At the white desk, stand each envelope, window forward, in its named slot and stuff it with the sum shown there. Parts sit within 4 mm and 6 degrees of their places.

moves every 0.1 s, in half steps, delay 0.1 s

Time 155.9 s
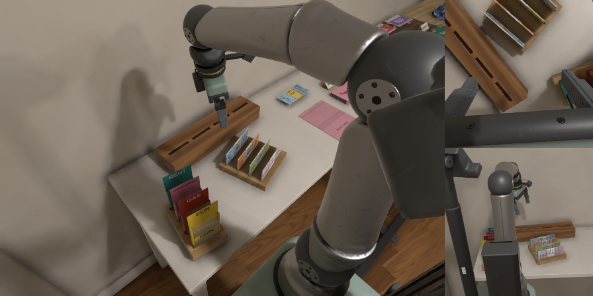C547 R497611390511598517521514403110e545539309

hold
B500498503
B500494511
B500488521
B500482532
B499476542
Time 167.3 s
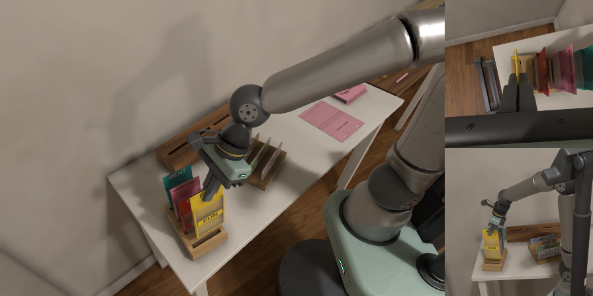C547 R492625333462589476446500584001e599539346

R572480574503496501500e577500528
R562486588510490503500
R538492599518480509500
R514494607528468514500
R486496617541454515500
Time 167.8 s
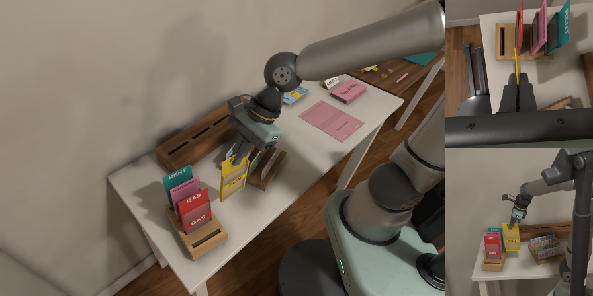C547 R506621358459589481434485574001e613540351

R468496621549444515500
R462498617555436511500
R464500610558432508500
R471500599558430503500
R476500591556430497500
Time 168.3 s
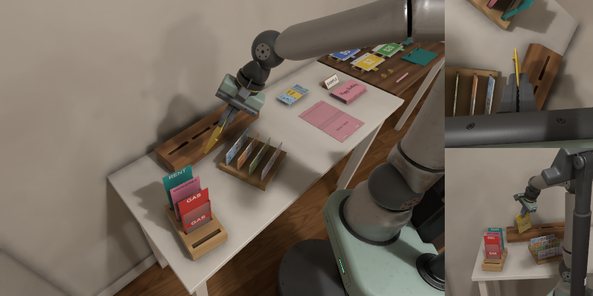C547 R497621389456590500410456508001e599539350

R485502584554430490500
R489504578552428484500
R496502575550428479500
R500502572548428473500
R502504567541426467500
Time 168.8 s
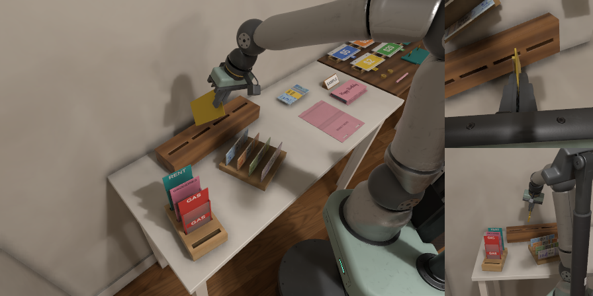C547 R495621411466592517427485433001e584541349

R503506564538426462500
R504506562532428459500
R506504559527428455500
R506504559521428450500
R507506557516430448500
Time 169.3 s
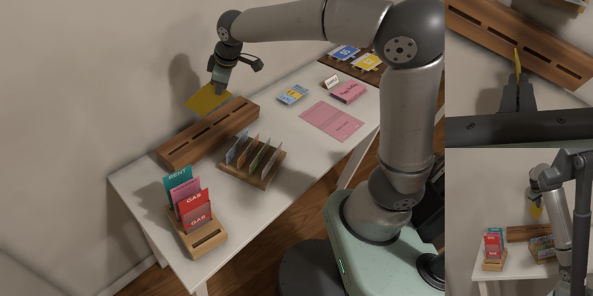C547 R496622426487596526484524404001e571545351

R508506554508432444500
R510506554503432442500
R509506550499436443500e435544531
R509504544494444447500
R507504533491458456500
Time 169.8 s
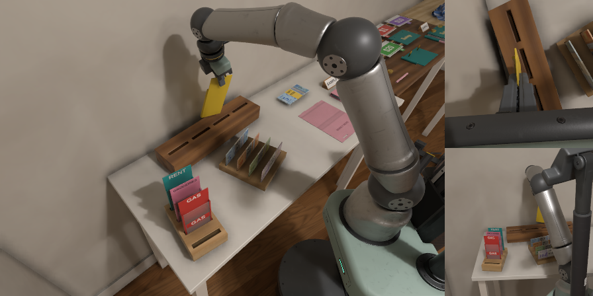C547 R499624441520593531556516418001e553555360

R506504523493472468500
R504502511497486484500
hold
hold
hold
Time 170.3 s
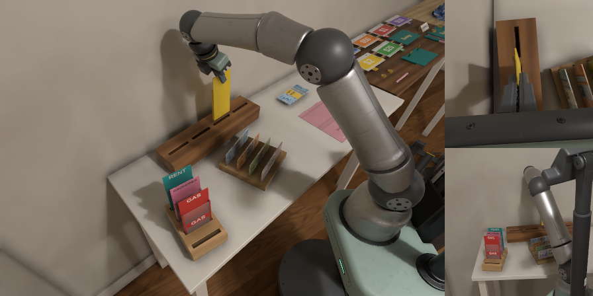C547 R500624445532589532571500430001e546561365

hold
hold
R500514500
R499530498
R497534499502500499500
R500532500
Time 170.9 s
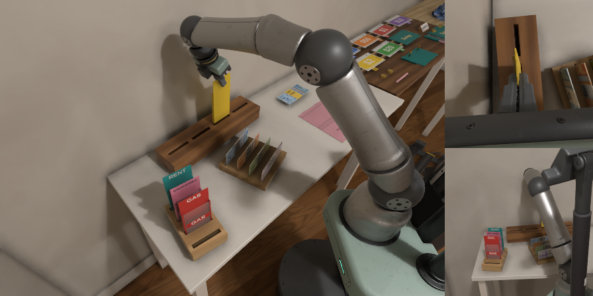C547 R500629445532589532571500429001e546562365

R500540500
R500548500
R500546500
R500536500
R500520500
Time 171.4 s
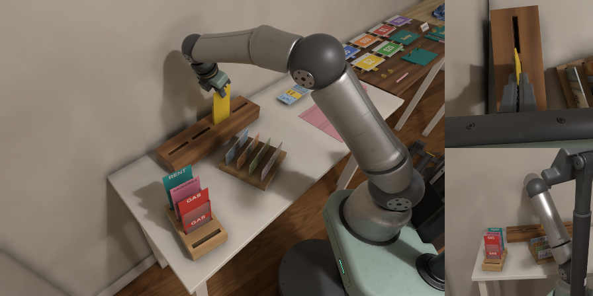C547 R500641445532589533571500429001e543564365

hold
hold
R500500500500500500525
hold
hold
hold
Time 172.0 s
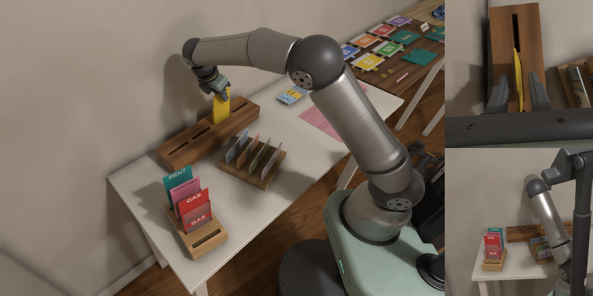C547 R500642445532589533571500429026e543564365

hold
hold
R496478495
R490456489501500502500
R485448482503506508500
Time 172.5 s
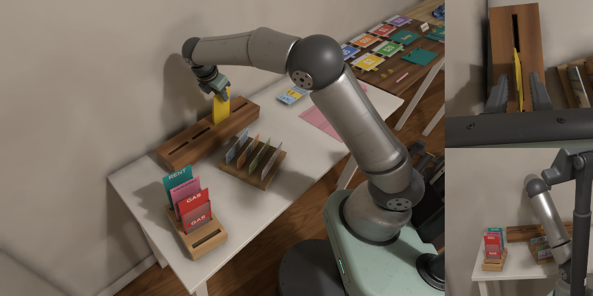C547 R499638444532589533571501429026e544563364

R484452472503514516500
R481458456507530532500
R478466442510546547500
R476476432506556555500
R479482427501562559500
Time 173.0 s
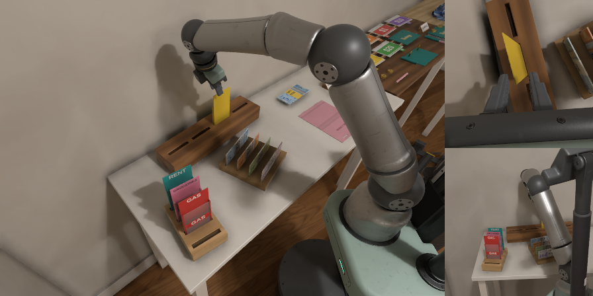C547 R493627433514594532545523414026e555553355

R483488426496566556500
R483490421491568554500e562466459
R483492421486568551500
R486494418479568550500
R489496419473570545500
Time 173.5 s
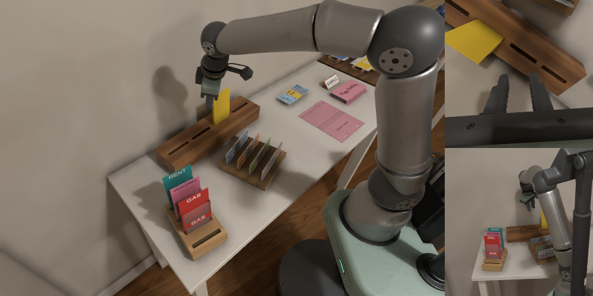C547 R489624411482595527472521406026e573544346

R488496417468570541500
R488498415464570536500
R490498417461570533500
R491500414457570528500
R494502415453570523500
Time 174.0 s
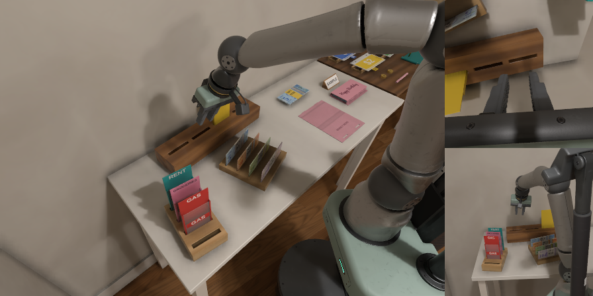C547 R486623388462591515419476446026e587541345

R494504415449570518500
R496506415447570512500
R498508414445568506500
R498512414443566501500
R501516417443566494500
